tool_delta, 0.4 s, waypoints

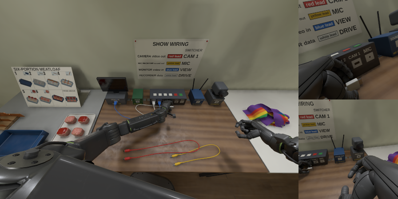R 388 430 193, -59 76 29, 48 4 87, 10, tips 15 23 91, 15 56 92, 5 36 62, -8 34 55, -18 33 50. L 167 618 458, 48 82 31, -10 40 -91, 24, tips 13 -20 104, 20 -59 105, 6 -55 104, -8 -34 55, -18 -33 50. Base. Camera 637, 0 76 66, 100 0 0

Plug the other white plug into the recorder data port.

R500502501500500500501i500500500m500500500r500500500l500500500 L495497505498500499492t500495500i500504500m499502501r500500500l500500498 B500500500
